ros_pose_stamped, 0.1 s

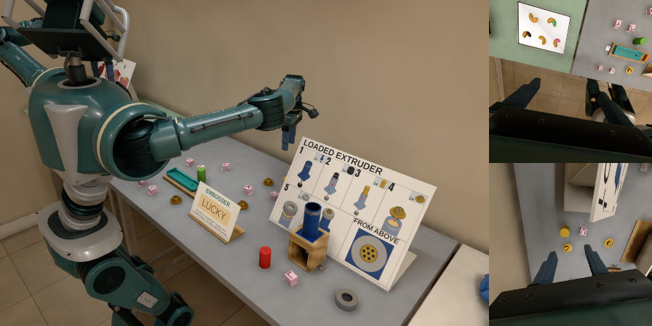R 600 -228 1012, -1 0 -100, -95 -30 0, 52. L 252 382 1181, 0 0 -100, 0 -100 0, 110. Base. Camera -285 -893 1546, 62 62 -49, 71 -70 1
right_pose: {position: {x: 0.5996, y: -0.2277, z: 1.0117}, orientation: {x: 0.807, y: -0.590, z: -0.003, w: 0.000}}
right_gripper: {position: 0.0517}
left_pose: {position: {x: 0.2522, y: 0.3825, z: 1.1808}, orientation: {x: -1.000, y: -0.001, z: -0.001, w: 0.001}}
left_gripper: {position: 0.1100}
base: {forward: 0.0000, left: 0.0000, turn_left: 0.000}

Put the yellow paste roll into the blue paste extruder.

right_pose: {position: {x: 0.6173, y: -0.2242, z: 0.9657}, orientation: {x: 0.799, y: -0.601, z: 0.001, w: 0.002}}
left_pose: {position: {x: 0.2523, y: 0.3821, z: 1.1809}, orientation: {x: -1.000, y: -0.001, z: -0.001, w: 0.001}}
